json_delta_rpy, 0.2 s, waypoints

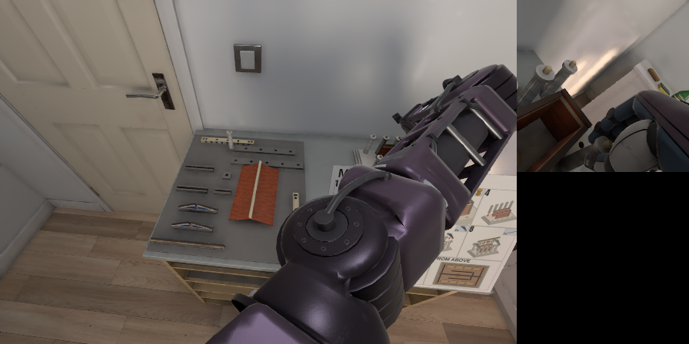R -65 -742 97, -9 -1 -100, -74 -67 7, 8, tips 13 29 105, 20 49 105, 5 50 105, -8 34 53, -18 33 48. Base. Head -56 50. Camera 91 -68 615, 36 -53 -77, -83 -56 0

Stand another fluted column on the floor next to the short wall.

{"arm": {"position": {"x": 0.6, "y": 0.2, "z": -3.6}, "grip": 0.00, "thumb": {"thumb_x": 0.0, "thumb_y": 2.0, "thumb_z": -0.5}, "index": {"index_x": -0.7, "index_y": -1.5, "index_z": -0.3}, "middle": {"middle_x": 0.0, "middle_y": -1.0, "middle_z": 0.0}, "ring": {"ring_x": -0.2, "ring_y": -0.7, "ring_z": 0.7}, "little": {"little_x": -0.4, "little_y": 0.6, "little_z": 0.6}}, "head": {"pan": 0.2, "tilt": 0.0}}
